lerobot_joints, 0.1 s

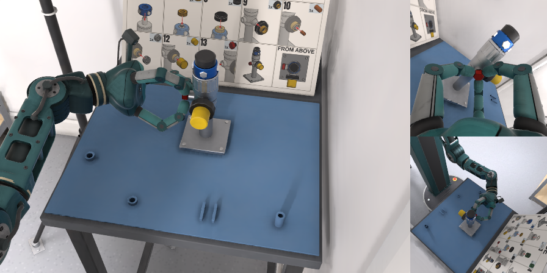R joints -4 16 81 -75 -53 157, 554 -200 101, 5 -100 0, -98 -5 19, 17, tips 0 -17 136, 15 9 136, -15 8 136. Torso joints 641. Base. Camera 14 -358 613, 65 16 -74, 23 -97 -1
{"j1.pos": -3.9, "j2.pos": 16.4, "j3.pos": 81.1, "j4.pos": -75.3, "j5.pos": -53.4, "j6.pos": 156.6, "grip.pos": 12, "thumb_x.pos": 0.0, "thumb_y.pos": -17.1, "thumb_z.pos": 136.0, "index_x.pos": 14.9, "index_y.pos": 8.6, "index_z.pos": 136.1, "middle_x.pos": -14.6, "middle_y.pos": 8.4, "middle_z.pos": 135.6, "t1.pos": 641.4, "forward.pos": 0.0, "left.pos": 0.0, "turn_left.pos": 0.0}

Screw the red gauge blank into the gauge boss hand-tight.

{"j1.pos": -3.9, "j2.pos": 18.4, "j3.pos": 83.4, "j4.pos": -59.8, "j5.pos": -63.9, "j6.pos": 127.7, "grip.pos": 15, "thumb_x.pos": 0.0, "thumb_y.pos": -19.7, "thumb_z.pos": 135.4, "index_x.pos": 17.3, "index_y.pos": 10.1, "index_z.pos": 135.5, "middle_x.pos": -17.1, "middle_y.pos": 9.9, "middle_z.pos": 135.1, "t1.pos": 641.4, "forward.pos": -0.1, "left.pos": 0.0, "turn_left.pos": 0.0}
